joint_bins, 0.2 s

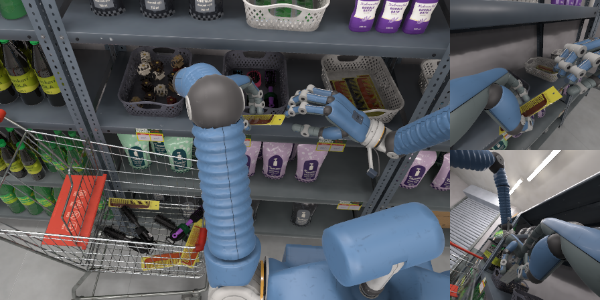R joints 143 3 19 120 -61 78 14, 577 134 1168, 28 86 -43, 13 40 90, 44, tips 27 40 198, 37 110 200, 7 110 199, -22 111 193. L joints 157 6 -18 107 -115 50 103, 642 274 1100, -10 -42 -90, -93 36 -6, 51, tips 26 -36 198, 42 -112 200, 11 -112 199, -19 -69 90. Torso joints 184. Camera -322 290 2133, 62 5 -78, 7 -100 0

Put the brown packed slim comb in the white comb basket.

138 137 119 136 118 129 133 73 128 128 128 128 128 128 128 128 128 128 128 128 134 136 144 136 143 109 93 60 128 128 128 128 128 128 128 128 128 128 128 128 128
